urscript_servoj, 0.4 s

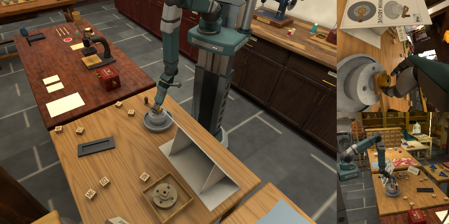R joints 2 59 122 -45 -38, 534 -28 126, 19 -38 -91, 89 45 0, 22, tips 15 20 124, 15 72 125, 7 43 74. Torso joints 870. Base. Camera 1170 599 958, -55 -46 -70, -63 78 -1
servoj([0.0410, 1.0286, 2.1354, -0.7846, -0.6607])
rq_move(196)
set_thumb([0.015, 0.020, 0.124])
set_index([0.015, 0.072, 0.125])
set_middle([0.007, 0.043, 0.074])
set_torso([0.870])
set_base([0.000, 0.000, 0.0000])

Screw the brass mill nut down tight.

servoj([0.0290, 1.0265, 2.1815, -0.8284, -0.6648])
rq_move(195)
set_thumb([0.015, 0.021, 0.124])
set_base([0.000, 0.000, -0.0004])
